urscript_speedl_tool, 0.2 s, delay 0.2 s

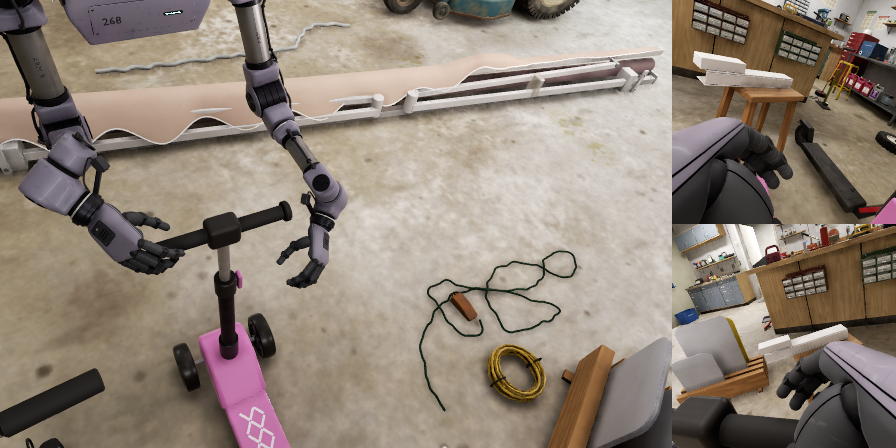R -209 773 547, 68 63 37, 48 -1 -88, 59, tips 15 10 124, 24 86 125, 5 83 125, -14 83 121, -36 84 110. L 29 996 644, -71 59 -39, -48 0 88, 50, tips 15 -14 124, 23 -79 125, 5 -80 125, -14 -80 122, -35 -80 110. Base. Camera 1549, 12 77 63, 99 -15 0

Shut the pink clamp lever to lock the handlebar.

speedl(in_tool([0.006, -0.002, -0.108, 0.00, 0.00, 0.00]), a=5) # right
rq_move(100) # right
set_thumb([0.000, 0.000, 0.000]) # right
set_index([0.000, -0.005, 0.000]) # right
set_middle([0.000, 0.000, 0.000]) # right
set_ring([0.000, 0.000, 0.000]) # right
set_little([0.000, 0.000, 0.000]) # right
speedl(in_tool([-0.017, 0.002, -0.049, 0.00, -0.07, 0.00]), a=5) # left
rq_move(122) # left
set_thumb([0.000, 0.000, 0.000]) # left
set_index([0.000, 0.000, 0.000]) # left
set_middle([0.000, 0.000, 0.000]) # left
set_ring([0.000, 0.000, 0.000]) # left
set_little([0.000, 0.000, 0.000]) # left
set_base([0.000, 0.000, 0.00])
